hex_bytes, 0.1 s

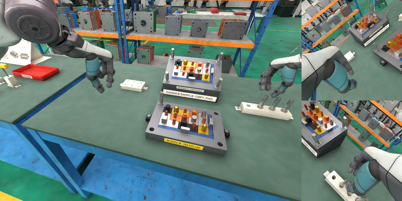R 481 304 466, 1 100 0, 1 0 100, 29, tips 21 33 153, 33 82 154, 9 83 155. L -162 254 417, 0 100 0, -44 0 -90, 6, tips 21 -39 153, 23 -78 155, 9 -54 92. Base. Camera 424, 0 61 79, 100 0 0

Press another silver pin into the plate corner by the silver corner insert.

7FE80184E80080081DC13800800800800800800800800800800800800800800800F39800800800800800800800800800800800800
